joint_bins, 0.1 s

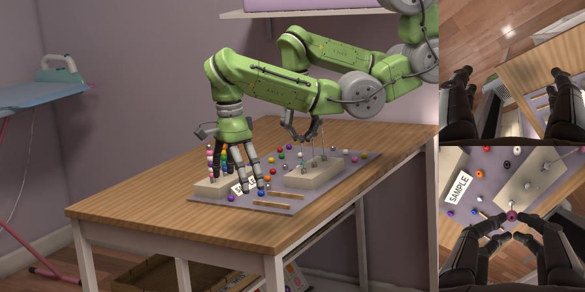R joints -38 -8 66 56 118 150 -64, 418 71 151, 0 0 -100, -76 -65 0, 14, tips 18 -15 146, 18 16 146, -18 9 144, -18 -8 144. L joints 36 -17 73 58 116 152 -132, 408 435 157, 0 -1 -100, 84 -54 0, 126, tips 18 74 147, 18 -74 147, -18 -74 147, -18 74 147. Torso joints 695. Base. Camera -432 1773 676, 53 -80 -27, -85 -52 -11

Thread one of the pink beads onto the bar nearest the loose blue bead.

128 128 121 128 138 115 138 1 128 128 128 128 128 128 128 128 128 128 128 128 128 128 129 127 127 129 127 255 128 128 128 128 128 128 128 128 128 128 128 128 127 128 128 128
